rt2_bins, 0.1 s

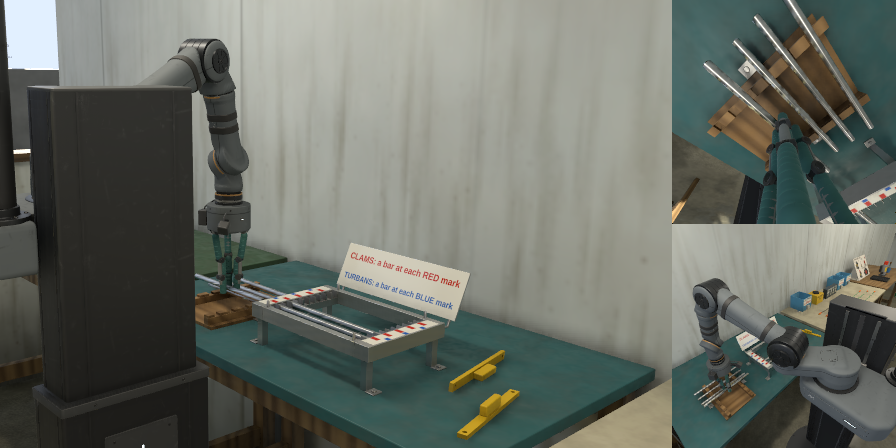R 252 -456 59, 0 0 -100, 1 -100 0, 19. Base. Camera -1214 573 580, 72 -67 -20, -68 -73 2

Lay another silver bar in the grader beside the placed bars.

0 119 128 142 128 128 128 236 128 128 128
